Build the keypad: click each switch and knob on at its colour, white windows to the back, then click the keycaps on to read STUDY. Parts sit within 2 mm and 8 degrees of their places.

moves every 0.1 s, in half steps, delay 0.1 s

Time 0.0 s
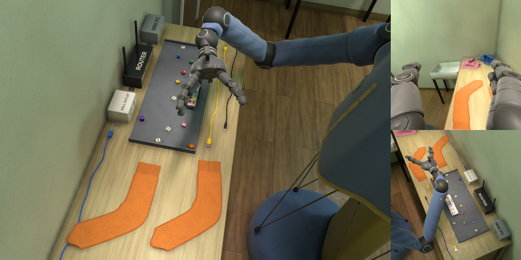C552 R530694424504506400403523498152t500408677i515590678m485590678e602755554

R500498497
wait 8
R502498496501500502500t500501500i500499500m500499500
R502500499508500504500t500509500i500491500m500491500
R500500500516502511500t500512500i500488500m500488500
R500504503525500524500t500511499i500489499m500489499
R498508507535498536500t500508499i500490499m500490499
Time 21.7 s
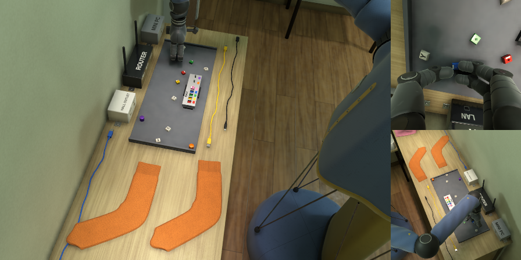C552 R504770562500600500501500400005t500484658i515514660m485509659e603649591

R504488492502496506500
R507478482505490514500
R516460458508474521500
R523448430512458523500e539462518
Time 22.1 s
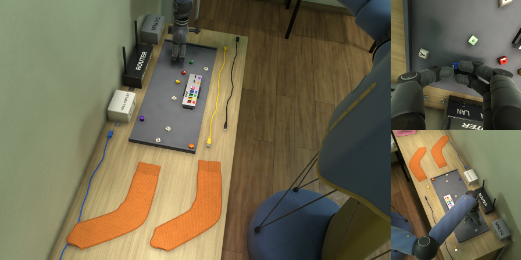C552 R504767559493600503506503400005t500484658i515514661m485509659e606648593

R531454404516442521500e525458506
R534470389518432514500
R535486381518428504500
R534494382516428495500
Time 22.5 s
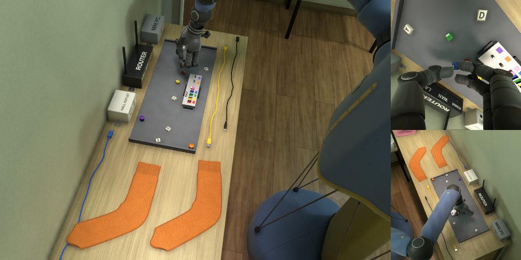C552 R511759538477597508548518414005t500484658i515514661m485509659e611639594

R532500383512426486500e449474456
R533504388507428480500
R527506400502438473500
R522508419498450471500
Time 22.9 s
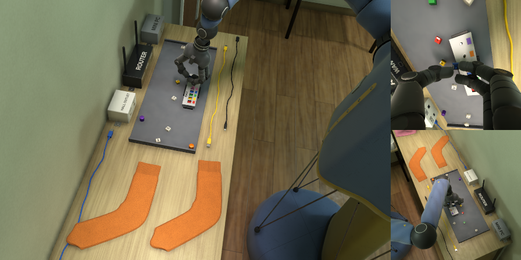C552 R519760511486599505590514458005t500484658i515514661m485509659e596632581

R512514449495468476500
R505516474494484482500
R504512492496494488500
R500504497
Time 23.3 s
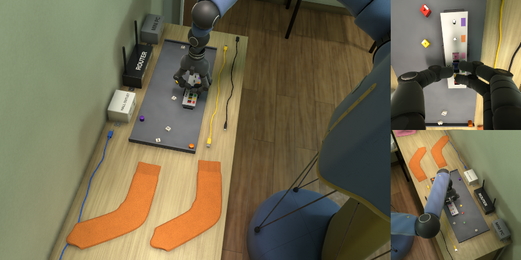C552 R521764504500600500596500473005t500484658i515514661m485509659e590634576

R500500497
hold
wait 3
R502500499
R502504499
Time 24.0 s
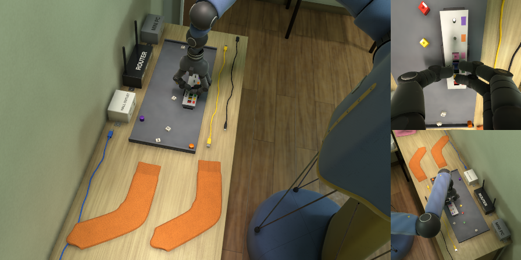C552 R521764504500600500596500473005t500484658i515514661m485509659e589634575

R502506499
R500506497
R502508496
R502506496e497504500
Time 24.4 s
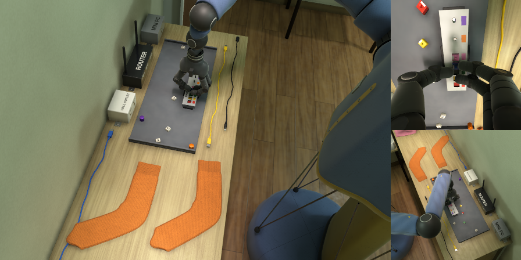C552 R521766504500600500596500473005t500484658i515514661m485509659e589635576

R500504497e498504501
R500502497e500506503
Re500502500
R502498499
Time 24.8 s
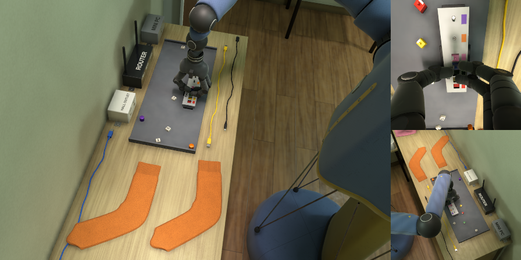C552 R521767504500600500596500473005t500484658i515514660m485509659e589636575

hold
hold
R499500498t500504499i500494497m500499500
R499504498t500508496i500490495m500496498
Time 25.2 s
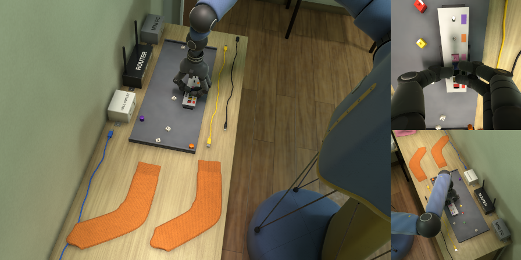C552 R521767504500600500596500473005t500484658i515514661m485509659e589635575

R499508498t500513493i500486492m500492495
R499514498t500514492
R500520500i500484492m500495497
R502524499t500514492i500485493
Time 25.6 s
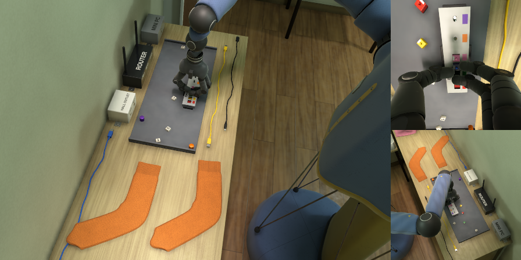C552 R520768504500600500596500473000t500486658i515516659m485501654e588636575

Ri500484494m500499500
Rt500513493
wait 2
R506514498t500507497i500491498
R506508498t500500501i500499500
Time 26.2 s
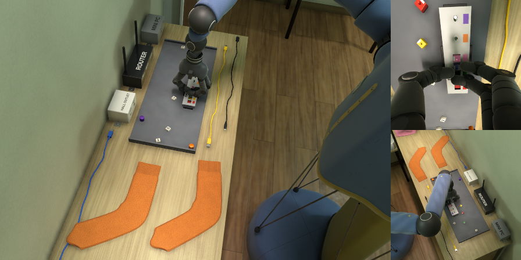C552 R520768504500600501596500473000t500486657i515516659m485501654e588636575

R506500498t500499500i500501500m500502500
R506494498t500497500i500503500m500503500
Rt500497499m500504500
Ri500501500
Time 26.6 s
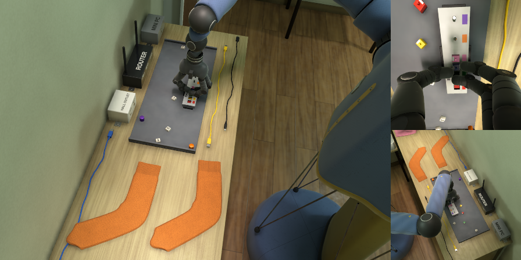C552 R521768504501600500596500473004t500484657i515518659m485503654e588636575

Rt500499501i500498501m500510503
Rm500511504
R500496497t500497501i500501501m500512504
R500492497501500504500m500508503
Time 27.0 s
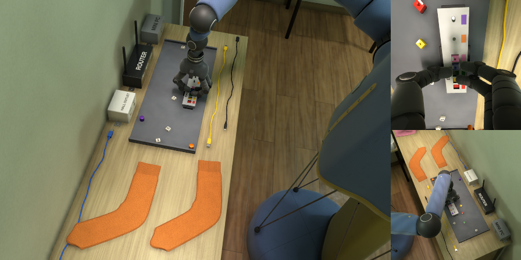C552 R521767504500600500596500473010t500482658i515517660m485512657e589636575

R500486500502502506500t500498501
R503476510504512515500
R504470522504524522500
R504474542503544528500
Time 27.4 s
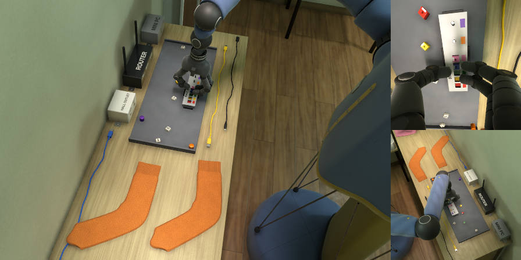C552 R521763507490599503593510465017t500479659i515519660m485518660e594634580

R500482557500560530500e556508551
R500490567494570529500e562516556
R500492570488574527500e565524556
R500496573483574520500e561532552
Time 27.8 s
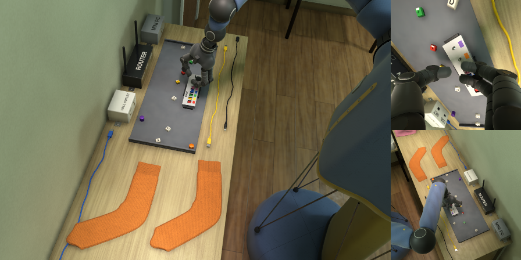C552 R520761519474596508566524429017t500480659i515519660m485518660e603635588

R498496574481572514500e555532544
R498498574478574504500e548528537
R496500575475576496500e540526530
R495504574476574488500e520524517
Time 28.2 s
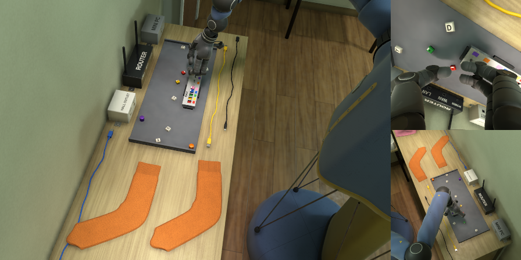C552 R520760536472596509515513402017t500480659i515519660m485518660e616640598

R496510571477572482500e506524508
R494512562482564479500
R496516551486552475500
R496514528492534479500e464498479
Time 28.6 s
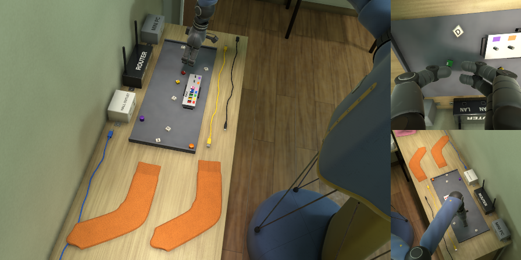C552 R519763551489599503465499406017t500480659i515519660m485518660e618645600

R497508512495516484500e465476474
R500498503498506491500e476482481
R503498500
hold
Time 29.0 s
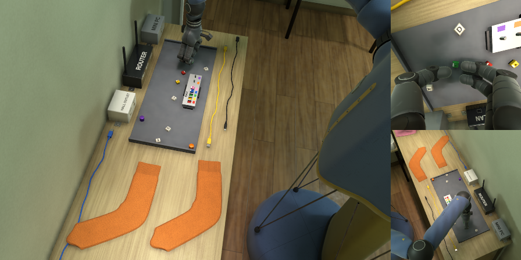C552 R519765554500600500454500411017t500480659i515519660m485518660e612642596

hold
hold
R499496496
hold
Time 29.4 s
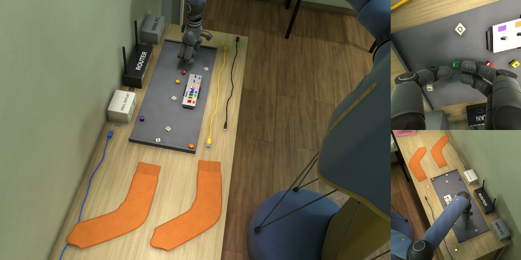C552 R519766554500600500454500411017t500480659i515519660m485518660e612642596

hold
R500496497
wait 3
R499502498
R499508498500500497500
R499514498
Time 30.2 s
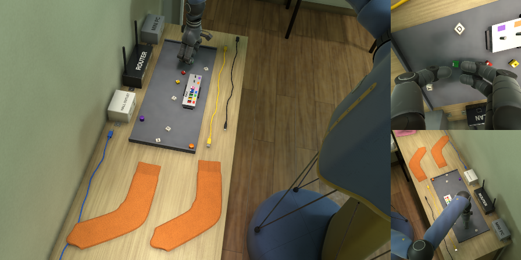C552 R518766554499600500454500411017t500480659i515519660m485518660e612642596

R500516497t500506500i500496500m500496501
R502512499i500495500
R502506499t500506500i500495500m500495500
R502502499t500504500i500495500m500494500
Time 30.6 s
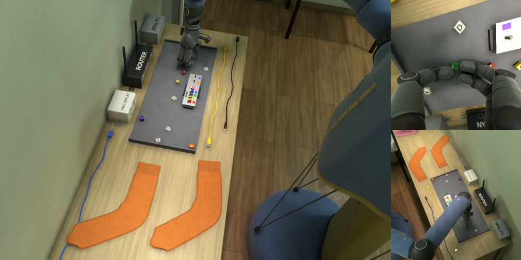C552 R518769554501600500454500411008t500485659i515515660m485515661e610645595

Rt500500499i500498500m500495500
Rt500498499i500499499m500495499
Rt500501499i500498499m500500499
Rt500503499i500497499m500499499
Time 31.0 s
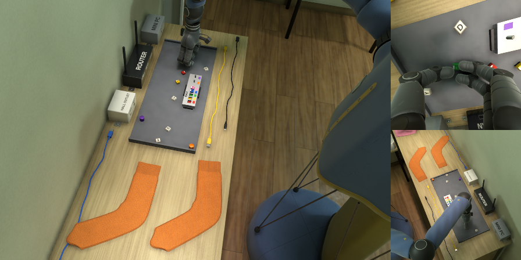C552 R518770554501600500454500411005t500485659i515514661m485510660e611645595

Rt500504498
Ri500497498
Ri500496498
hold
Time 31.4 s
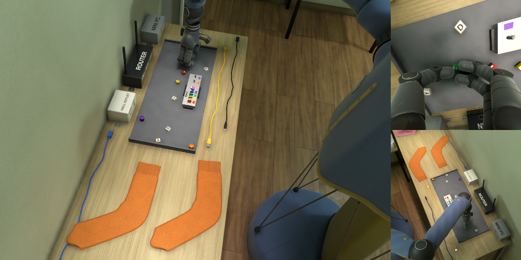C552 R518770554501600500454500411004t500485658i515515661m485509659e611645596

Rt500503499
hold
hold
hold
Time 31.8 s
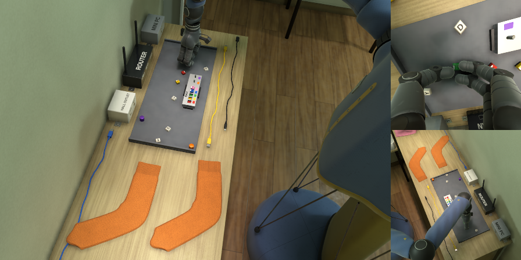C552 R518770554501600500454500411004t500485659i515515661m485509659e611645596

R502490493503496508500
R504478485505490516500
R506460465510472523500
R506448445515452526500e530466510
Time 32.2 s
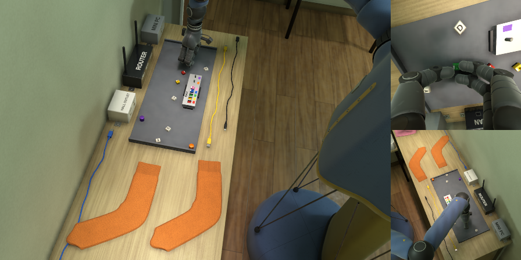C552 R519767553493600502460499408004t500485659i515515661m485509659e616642598

R505452424519434526500e513462498
R505468411523424520500e497470490
R505484406525420514500e475476476
R505492406525420504500
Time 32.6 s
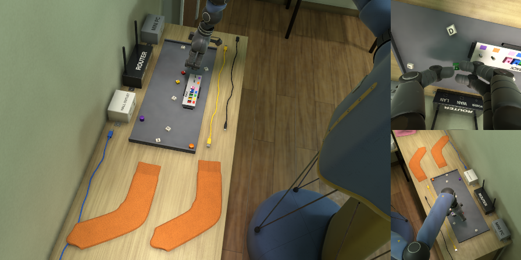C552 R519759536473596509509512401004t500485659i515515661m485509659e614634595

R502496406524420495500
R503500408521420484500e438476447
R503502408518418477500e432476439
R500504410513420470500e428482434
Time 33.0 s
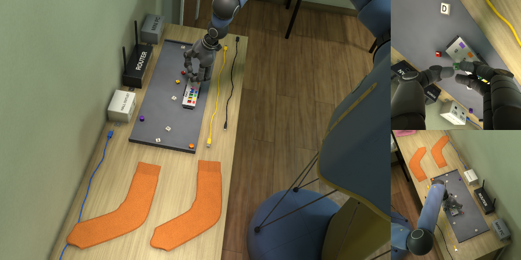C552 R520759519472596508559524423004t500485659i515515661m485509659e605629587

R500508423504430469500e436490438
R498510437499444468500
R498512461495466474500
R500516480494482479500
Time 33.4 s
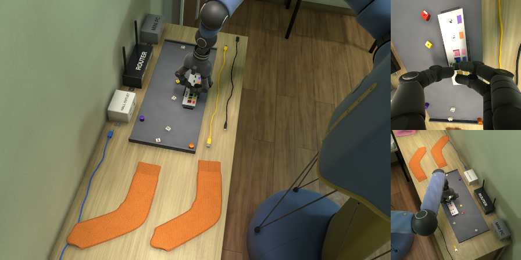C552 R520761502491600503593510465004t500485659i515515661m485509659e590626573

R501512492
R500506497
R502500499499500498500
hold
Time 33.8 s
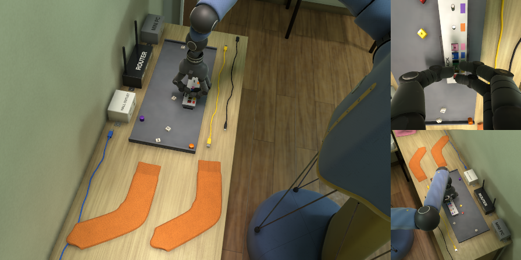C552 R520764499500600500596500473004t500485659i515515661m485509659e586628570

R500498497
hold
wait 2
R500500500501500502500
R498504501501498502500
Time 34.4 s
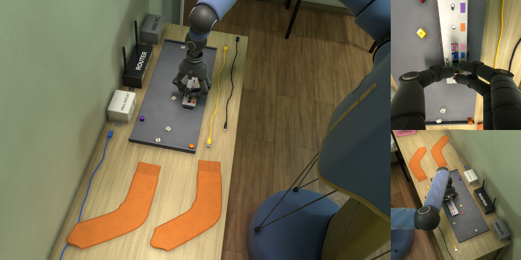C552 R520764499500600500596499473004t500485659i515515661m485509659e586628570

R500506500
R502506499
R500506497
R500506497
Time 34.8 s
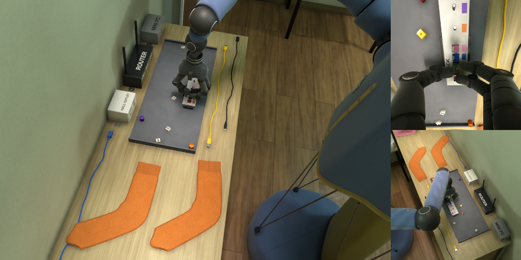C552 R520766500500600500596500474004t500485659i515515661m485509659e586630570

R500504497
R500504497
hold
hold
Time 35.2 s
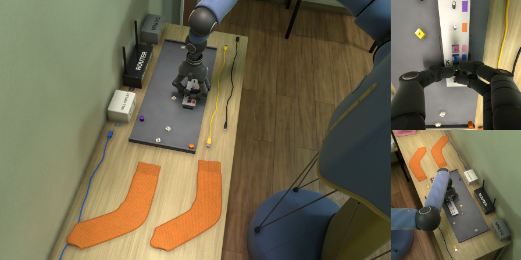C552 R520767500500600500596500474004t500485659i515515661m485509659e586630570

hold
Rt500506496i500492496m500497498
R499504498t500511493i500488494m500493496
R499510498t500514492i500486493m500491495
R499514498i500485492
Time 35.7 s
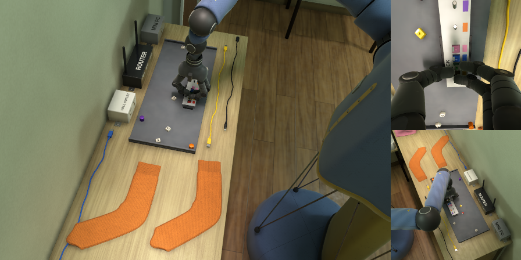C552 R520767500500600500596500474002t500486658i515516661m485505657e586630570

R502518499
R502524499t500513493i500484493
hold
hold
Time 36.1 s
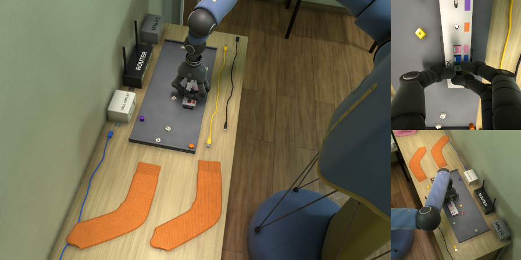C552 R519768500500600500596500474000t500488656i515518660m485501655e585631569

hold
R506514498t500506497i500491497m500499500
R508506497t500500501i500499500m500499500
R508500497t500498500i500501500m500502500
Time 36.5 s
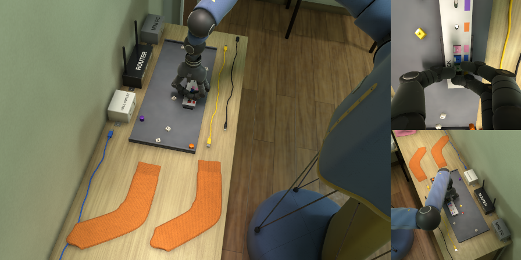C552 R519768500500600501596500474000t500487656i515517660m485501655e585631569

R506496498t500497500i500504500m500503500
R503492498t500497499m500504500
Rt500498500i500505501
Ri500506501
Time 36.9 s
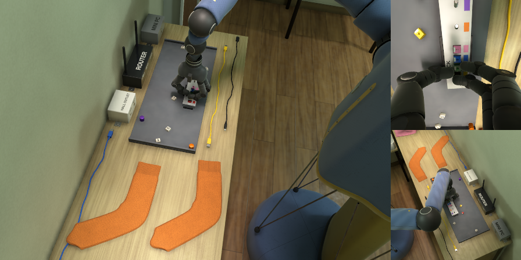C552 R520768500500600500597500474004t500484656i515517660m485504655e585631570

Ri500503501m500506502
Rt500497501i500501500m500511503
R500492497501500502500t500496502i500498500m500512504
R500482500502502503500i500497500
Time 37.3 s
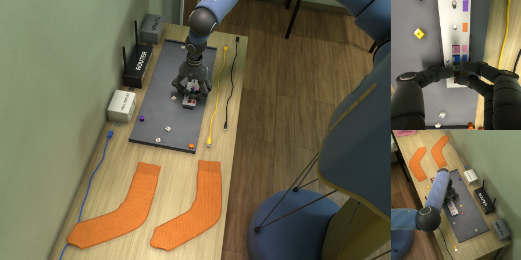C552 R520767500500600500596500474012t500482657i515522661m485512657e586631570

R495464506500512507500m500505502e517480510
R488452517500522510500
R477458532500538510500
R466472545499552508500
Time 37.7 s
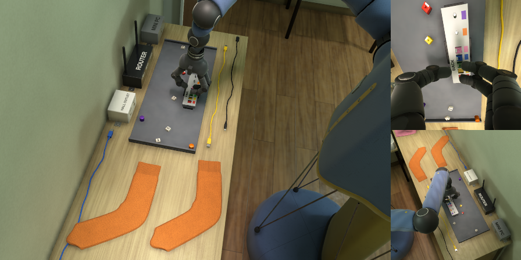C552 R517759504493600501590506458016t500480658i515519660m485518659e591626573

R458486554496562505500
R456498555496564501500e504526515
R463510550496556495500e492526503
R472520539497544492500
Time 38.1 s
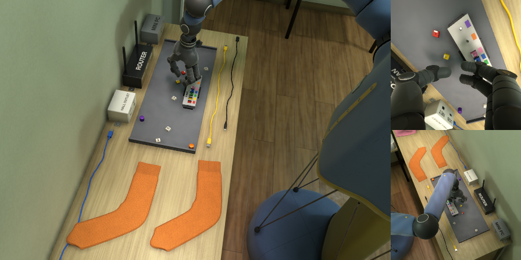C552 R508758516494600501563505422016t500480658i515519660m485519660e592631577

R481528524498528491500
R490532510498514491500
R497524502
R500510497502502499500
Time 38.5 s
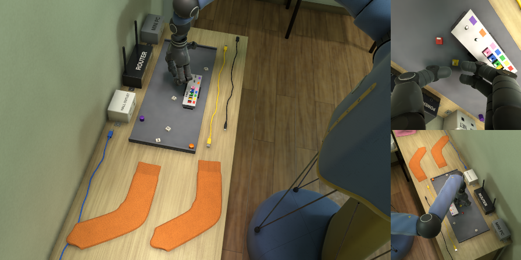C552 R505765520500600500551500414016t500480658i515519660m485519660e589636576

hold
R500498497
R502498499
hold
hold
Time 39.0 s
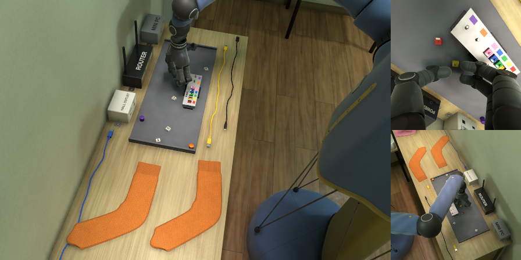C552 R505766520500600500551500414016t500480658i515519660m485519660e588637575

R500498497
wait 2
R502502499500498500500
R500508500
R499514498
R499514498t500505500i500495499m500496500
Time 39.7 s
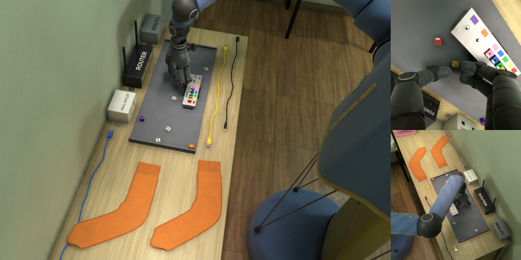C552 R505767520500600500551500414016t500480658i515519660m485519660e588638575

R500512497
R500508497t500505500i500495500m500496501
Rt500504500i500495500m500496500
Rt500500501i500499500m500495500
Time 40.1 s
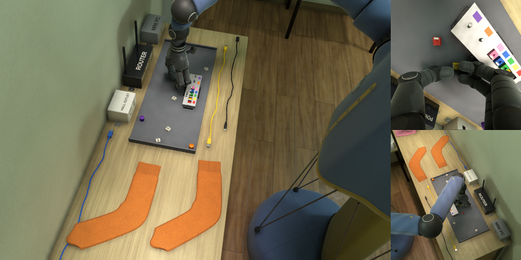C552 R505770520500600500551500414007t500485659i515515660m485515660e587640575

Rt500498500i500500499m500495500
Ri500500499m500495500
Rt500501499i500499500m500501500
Rt500503498i500498499m500500499
